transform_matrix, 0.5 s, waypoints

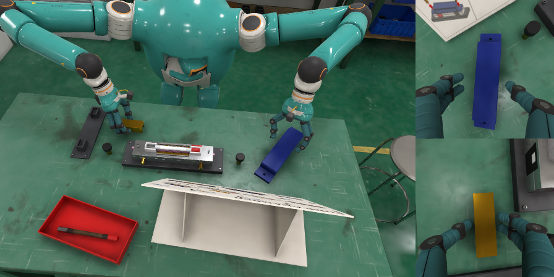R 402 -176 24, 10 31 -95, 99 -1 10, 43, tips 0 -31 145, 12 30 146, -12 30 146. L 458 357 77, 33 -5 -94, -55 -82 -15, 74, tips 0 46 145, 12 -45 147, -12 -45 147. Base. Camera 971 96 757, -59 1 -81, -6 100 6
right matrix: -0.018 0.995 0.102 0.402 0.952 -0.014 0.307 -0.176 0.307 0.103 -0.946 0.024; gripper: 0.043; thumb: 0.000 -0.031 0.145; index: 0.012 0.030 0.146; middle: -0.012 0.030 0.146
left matrix: 0.766 -0.550 0.334 0.458 -0.567 -0.822 -0.053 0.357 0.304 -0.149 -0.941 0.077; gripper: 0.074; thumb: 0.000 0.046 0.145; index: 0.012 -0.045 0.147; middle: -0.012 -0.045 0.147
base: 0.000 0.000 0.000

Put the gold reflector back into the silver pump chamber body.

right matrix: -0.017 0.995 0.102 0.402 0.952 -0.015 0.307 -0.175 0.307 0.103 -0.946 0.024; gripper: 0.031; thumb: 0.000 -0.024 0.145; index: 0.012 0.023 0.146; middle: -0.012 0.021 0.146
left gripper: 0.075; thumb: 0.000 0.047 0.145; index: 0.012 -0.046 0.147
